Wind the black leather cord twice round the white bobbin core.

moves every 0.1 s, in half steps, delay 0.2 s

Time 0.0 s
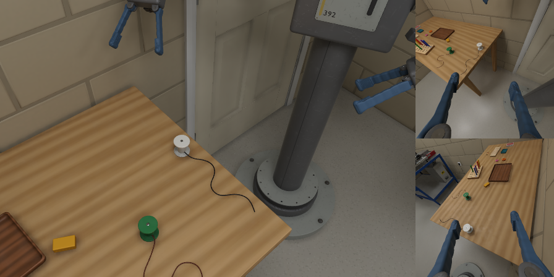C550 R455660462482564425406510531124e520572468 L598661422425566510536527589124e710672422

hold
R500500500500500502500
R496498497500496508500e502510492
R493494494500488520500e502522480
R488490491503478537500e503540466
R486488487504468552500e505558454
R485488483506458569500e509574445
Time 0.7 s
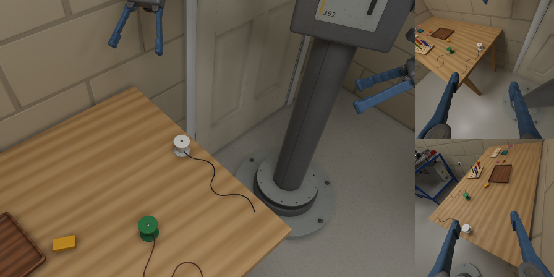C550 R454660461481562424404503527124e521575465 L598661422425566510536527589124e710672422

R490488478512448582500e510588441
R497490477516440591500e514600440
R505496475521434596500e518606442
R513504476525432597500e518608451
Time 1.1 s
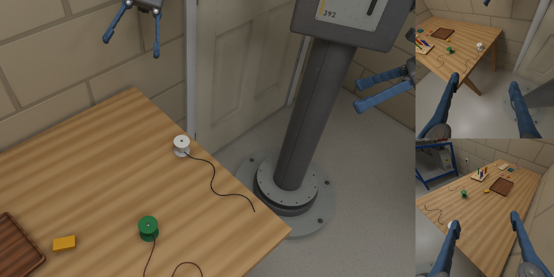C550 R452658458476557422407462501124e523589455 L598661422425566510536527589124e710672422

R519512477526432593500e519604459
R522518482525436585500e519596467
R522520484524444572500e515582477
R517520489519456555500e513562484
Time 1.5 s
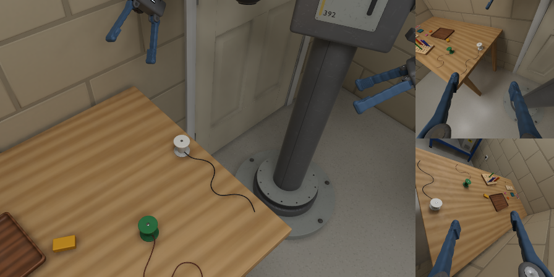C550 R454658454476555420450422462124e527608447 L598661422425566510536527589124e710672422

R512514492513470537500e508540491
hold
R502502498503494507500
hold
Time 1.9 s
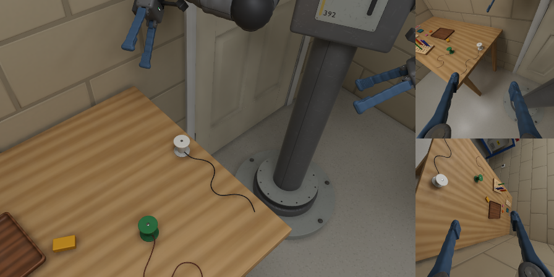C550 R457661453478556420488417445124e529617444 L598661422425566510536527589124e710672422

hold
hold
R500500502500500500500
R497500504503498505500
R491500506508494510500
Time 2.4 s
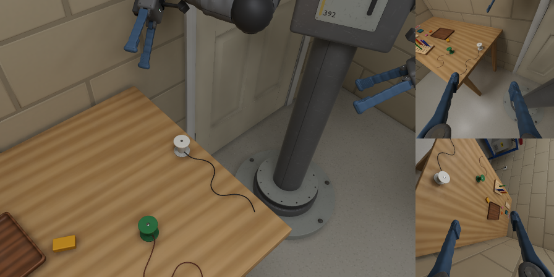C550 R457661452479557420490418444124e529617444 L598661422425565510536527589124e710672422

R486498509515492517500
R479496512521488525500e503528496
R477494514528484532500e507536495
R472490515535478540500e507544495
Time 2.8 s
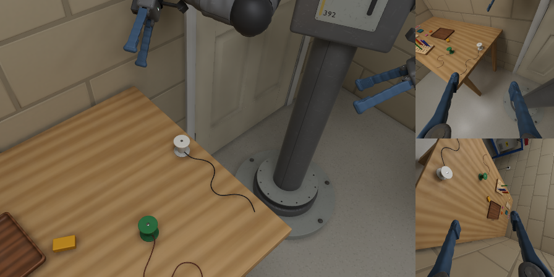C550 R455661454477560424500422438124e529620444 L598661422425566510536527589124e710672422

R470488514544472546500e509556496
R469484512549468551500e511564496
R468480508556462554500e513572499
R471476502562456558500e516580501
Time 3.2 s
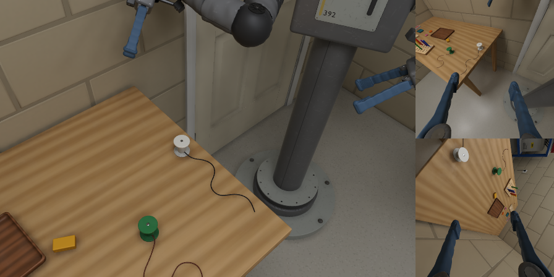C550 R450659456471571436529442424124e530629443 L598661422425566510536527589124e710672422

R475472493569450561500e518586504
R481470482575444562500e523592507
R490470471581440562500e526596512
R499472457586434561500e529598516
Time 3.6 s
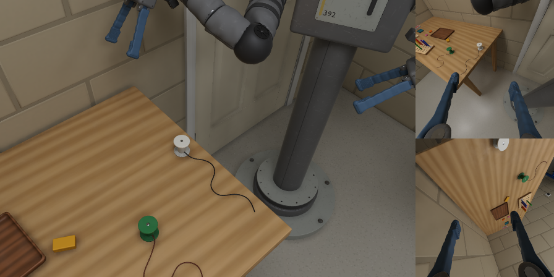C550 R445654456459580456565491424124e533643444 L598661422425566510536527589124e710672422

R510474443590430559500e532600523
R521478427594426558500e535602528
R533486409595426556500e538604534
R549496392593424554500e539602541
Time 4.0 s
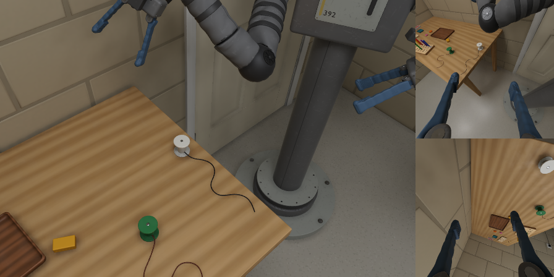C550 R446649447443579479580550468124e538660447 L598661422425566510536527589124e710672422

R565512373588424551500e537600548
R581530357582422546500e536598554
R599554347575422540500
R618580345570420535500
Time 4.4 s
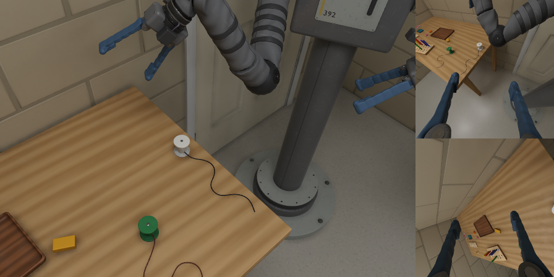C550 R457650426426566490559572537124e545677455 L598661422425566510536527589124e710672422

R635606350565422530500
R648628365560422525500
R658646386557426520500
R664654409552430517500e523568574
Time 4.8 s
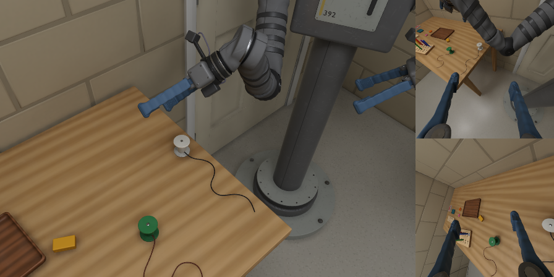C550 R479666400420556479517554582124e550692466 L598661422425566510536527589124e710672422

R663658432549434512500
R656654455545440509500
R646646473542446507500
R633632489536452505500
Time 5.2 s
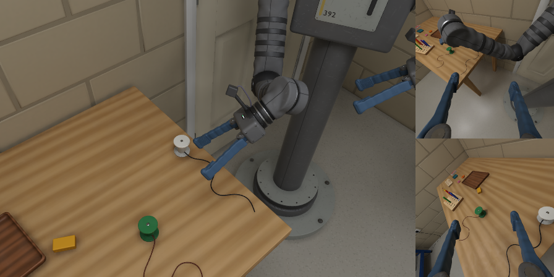C550 R507693387425557466476525594124e555703479 L598661422425566510536527589124e710672422

R615616499530460502500
R594596507524466501500
R574574509520474500500
R553552509514482501500
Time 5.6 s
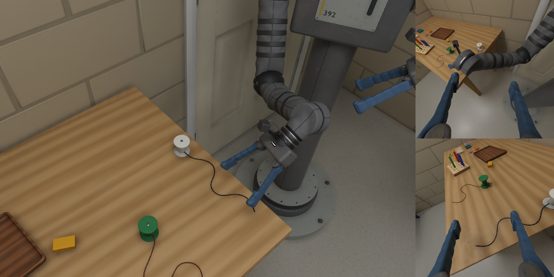C550 R529714386433562459452506588124e558708488 L598661422425566510536527589124e710672422

R531530506508490500500
hold
hold
hold
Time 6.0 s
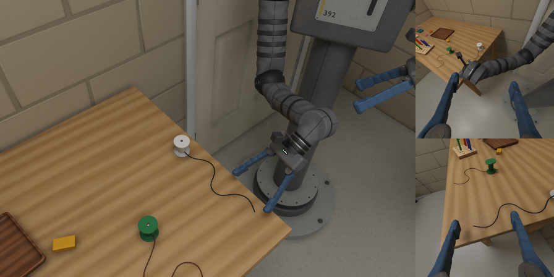C550 R536721388436564458445500583124e559710491 L598661422425566510536527589124e710672422

R498500500500500500460
R498502498500502500460
R497506495500504500460
R497508493500504498460
R498508491500504498460
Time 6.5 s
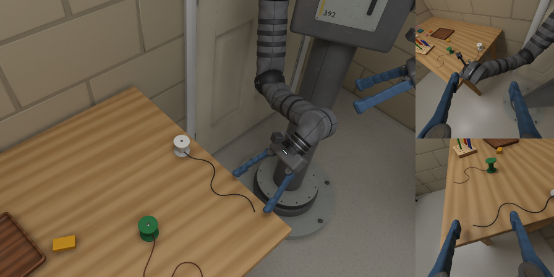C550 R536722387436564458445500584100e559709491 L598661422425566510536527589124e710672422

R498508491500504500460e494494489
R498508491500506500460e488494487
R495510493500506500460e484494487
R495510495500506500469e486494489
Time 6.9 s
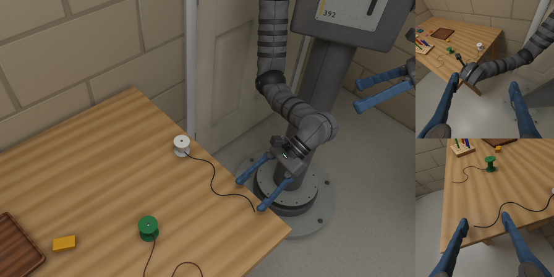C550 R535723386435564460448500585066e559708489 L598661422425566510536527589124e710672422

R497512495
R497510495
R499510496
R498510498
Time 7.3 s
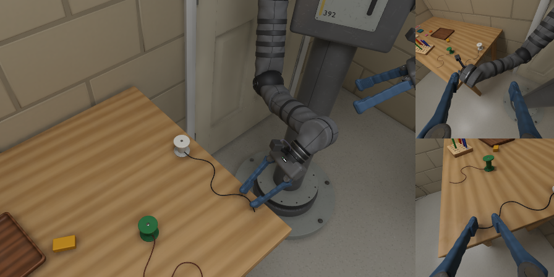C550 R535725385434564462450500587035e557708487 L598661422425566510536527589124e710672422

R498510498
R498510498
R498510498
R498510498
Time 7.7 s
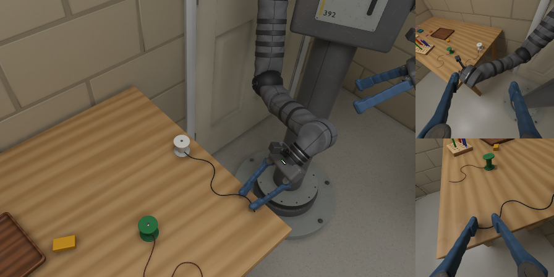C550 R534727385434564462450500587035e556708487 L598661422425566510536527589124e710672422

R496510497
R500500500
hold
hold
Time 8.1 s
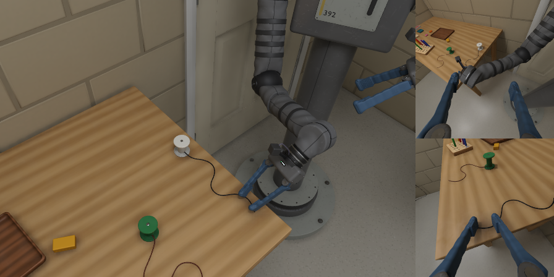C550 R534727384434564462450500587034e556708487 L598661422425565510536527589124e710672422

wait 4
R500504500
R500506500
R500508500
hold
hold
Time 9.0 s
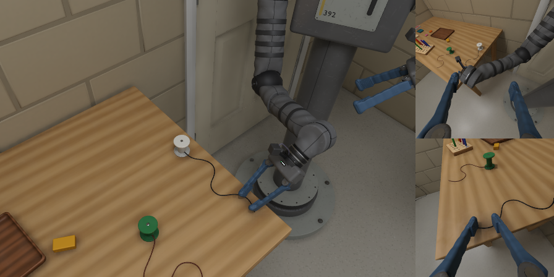C550 R534728384433564462450500587034e556708487 L598661422425565510536527589124e710672422

R500508500500500498490
R500508500500500498490
R500508500500500498490
R500510500
R500510500500500500490
R500508500500500500490
R500508500500500500490
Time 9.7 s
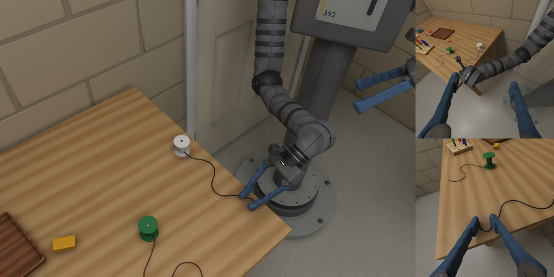C550 R534728384434564462450500587022e556708487 L598661422425565510536527589124e710672422

R500508500500500498492
R500508500500500498494
hold
R500506500500500500495
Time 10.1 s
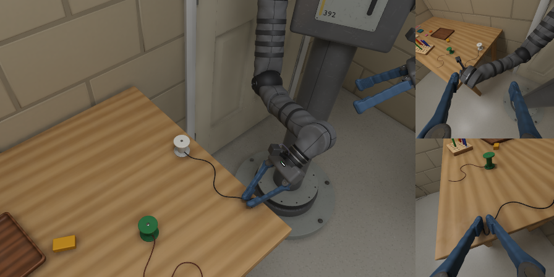C550 R534728384434564462450500587003e556708487 L598661422425565510536527589124e710672422

hold
R500506502500498500500
R507506506500492498500
R514506511500484498500
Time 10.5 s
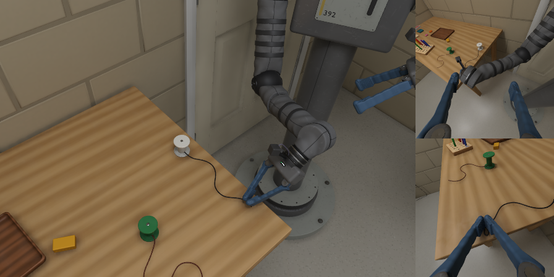C550 R534728384434564462450500587000e556708487 L598661422425565510536527589124e710672422

R523506517502476500500
R527504520502472500500
R525506519502474500500
R520506514500480498500
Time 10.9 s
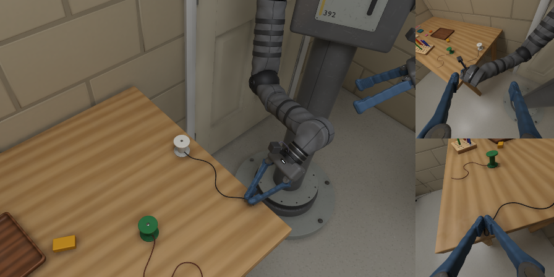C550 R537728386438564455442500581000e552710492 L598661422425565510536527589124e710673422

R512506511500488498500
hold
hold
hold
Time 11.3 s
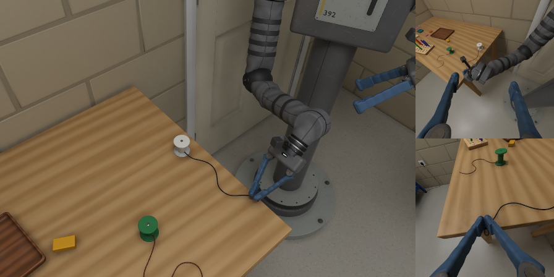C550 R540728388443564449433500575000e549712497 L598661422425565510536527589124e710673422

R502496500500500500540
R504488503500500500540
R505486503500500500540
R505486503500500500540
R509492506500500500540
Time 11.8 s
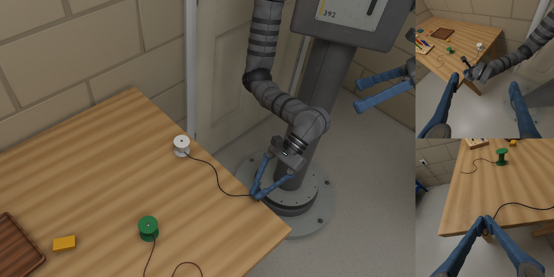C550 R540727389443564448433500574000e550712497 L598661422425566510536527589124e710672422

R511496508500500500531
R512500511
R512500509
hold
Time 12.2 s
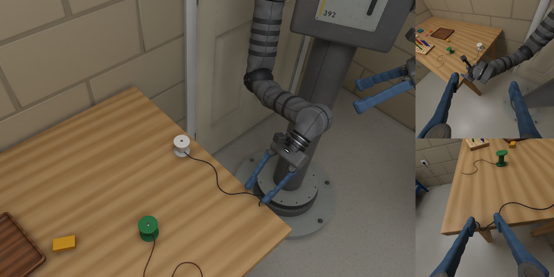C550 R542726390443564448433500574046e551712497 L598661422425565510536527589124e710672422

hold
hold
R500500500
hold
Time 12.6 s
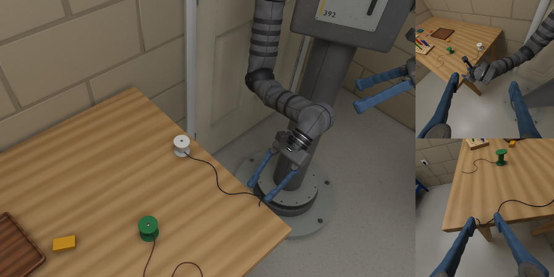C550 R543726391443564448433500574046e552713498 L598661422425566510536527589124e710672422

hold
R505504497
R511510496
R511514496
R507518497
R502518498
R500516500
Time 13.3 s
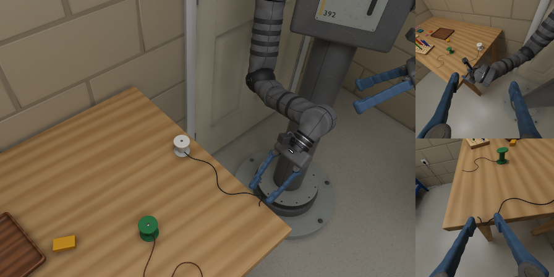C550 R544728390443564449433500574046e552713498 L598661422425566510536527589124e710672422

R500512500
hold
hold
hold
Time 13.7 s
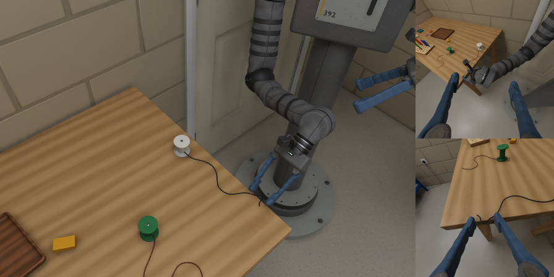C550 R544730390443564449433500574046e552713498 L598661422425566510536527589124e710672422

R498502498500500500460
R496504497500500500460
R496504497500500500460
hold
R496504497
R499504496500498498465
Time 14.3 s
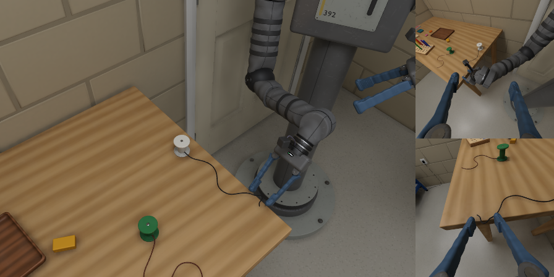C550 R544730390443564449434500575035e552713498 L598661422425565510536527589124e710672422

hold
R500500500
hold
hold
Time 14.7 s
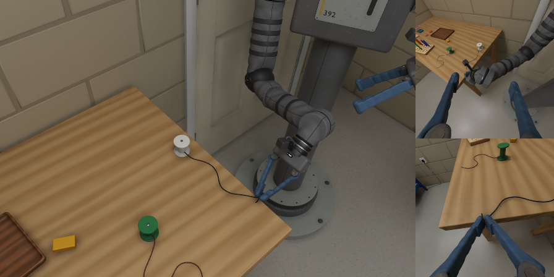C550 R544731390443565449433500574001e551713498 L598661422425565510536527589124e710672422

hold
R496488497
R493478493
R482466478
R468464465
R443472449
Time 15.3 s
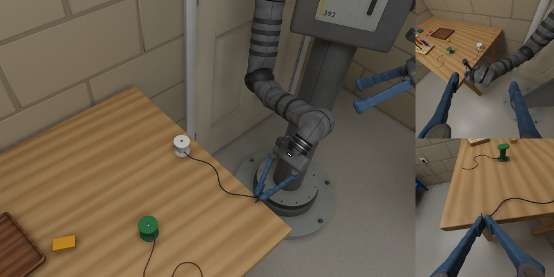C550 R543729389444565449433500574001e551712496 L598661422425566510536527589124e710672422

R418484442
R395494446
R381498455
R373500472498500502500
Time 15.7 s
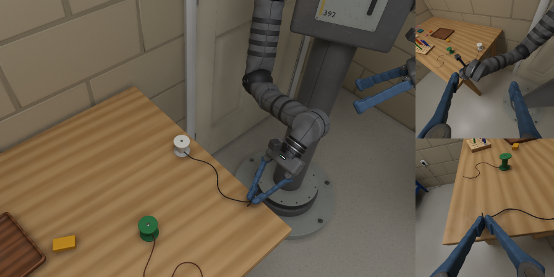C550 R533724380443565449433500574001e544708488 L598661422425566510536527589124e710672422

R367500489498502502500
R366500507498506502500
R367498520498508500500
R370500534500512500500
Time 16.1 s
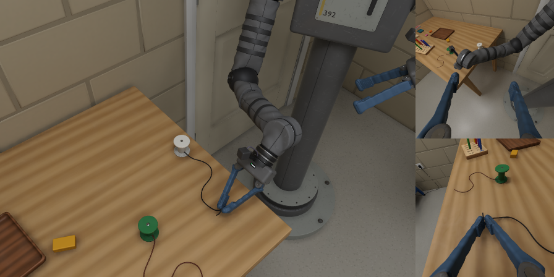C550 R511724375442564449434500575001e530704488 L598661422425565510536527589124e710672422

R372500545500516502500
R375500552500522502500
R375500554498526502500
R376500556498530502500
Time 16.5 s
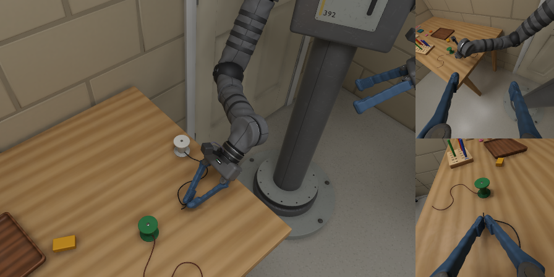C550 R488724381438564454440500580001e520703493 L598661422425565510536527589124e710673422

R379500561500534502500
R387500573500536502500
R396500587500536502500
R411500602500534502500
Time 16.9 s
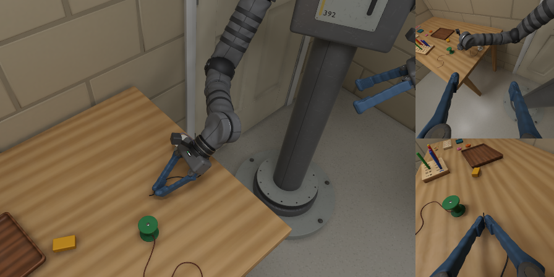C550 R466724391431563465455500589001e515701496 L598661422425565510536527589124e710673422

R426500613502530500500
R448500622502526498500
R463500629503522496500
R487502634501520496500
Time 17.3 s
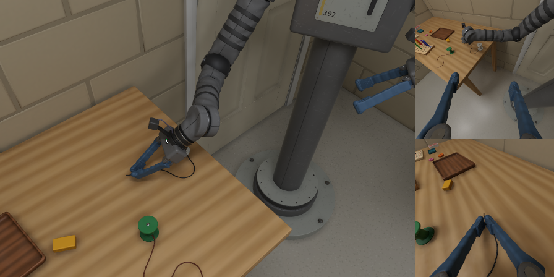C550 R451724409425563479473500596001e512704504 L598661422425565510536527589124e710673422

R505502634501518496500
R528502630503516496500
R546500624503514495500
R568502614503510495500
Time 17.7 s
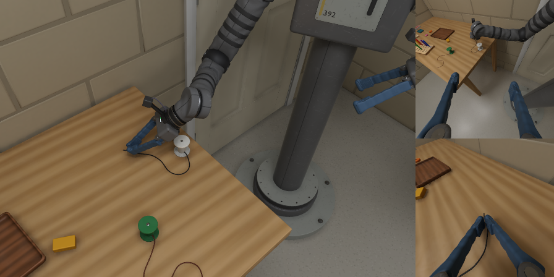C550 R449724432425565487484501599001e516709519 L598661422425565510536527589124e710673422

R581500602501508494500
R587502583501504494500
R583500562503500495500
R571502541503498495500
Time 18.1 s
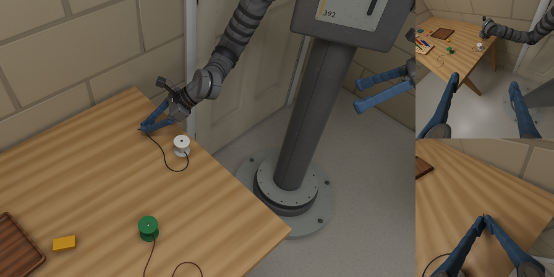C550 R460724451426567491489501599001e527715533 L598661422425565510536527589124e710673422

R556502526
R534502511500498498500
R518502504
hold
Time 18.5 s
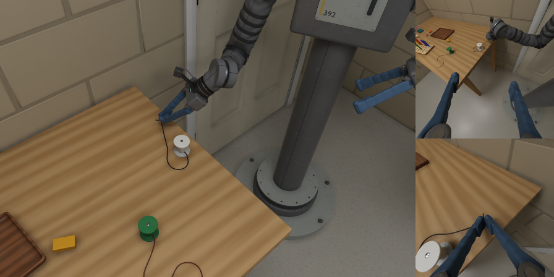C550 R471724459428569491488500599001e535717538 L598661422425565510536527589124e710672422

hold
R523500507
R549500512
R583500511500496498500
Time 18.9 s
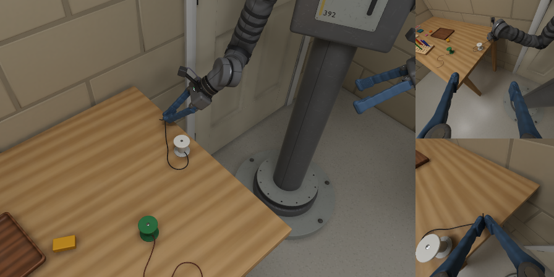C550 R473724459428569491488500599001e536717538 L598661422425566510536527589124e710672422

R606500501501490496500
R619500486501478496500
R622500472501466496500e525500528
R615502458501458496500
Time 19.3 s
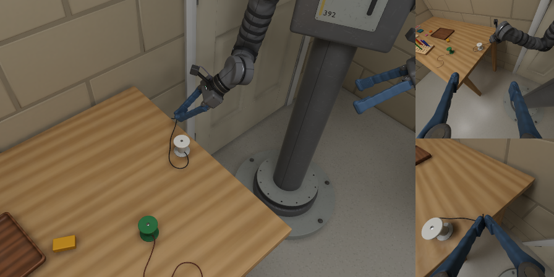C550 R487724460430570488484500599001e546718541 L598661422425566510536527589124e710672422

R605500446501454496500
R599502426500454498500
R594500409500456500500
R582500388500462502500
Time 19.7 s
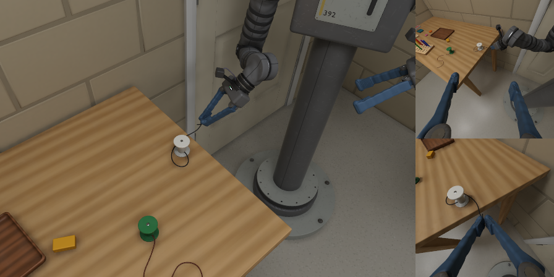C550 R507724453436571472461500592001e545718544 L598661422425566510536527589124e710672422

R568500377498468502500
R546500367497474504500
R526500362495480503500
R500498361495488505500
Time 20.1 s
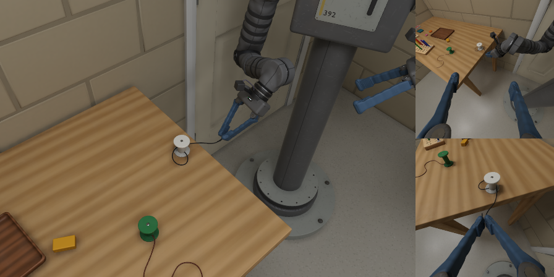C550 R521724434442570459442500581001e543718531 L598661422425566510536527589124e710672422

R479498363495494505500
R456498368495500505500
R436500376495504503500
R412498390493508503500
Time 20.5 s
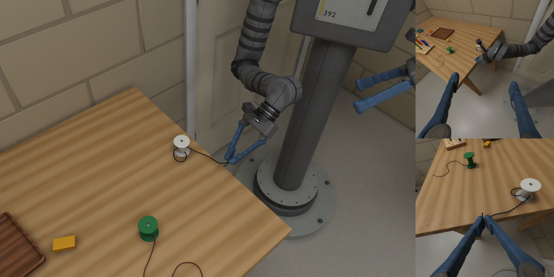C550 R522724411442567454437499577001e539715512 L598661422425566510536527589124e710672422

R397498405493512503500
R381498424495514505500
R371500443495518503500
R360500467497520504500
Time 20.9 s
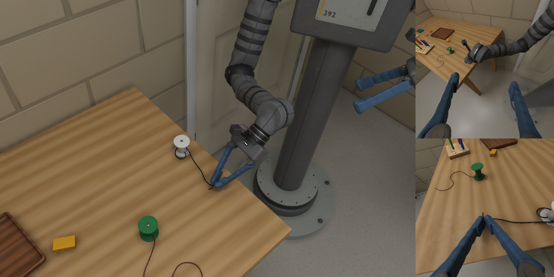C550 R507724392438565455441500581001e531709497 L598661422425566510536527589124e710672422

R358498487497522504500
R357498509498522502500
R359498530498524502500
R367500552498524502500
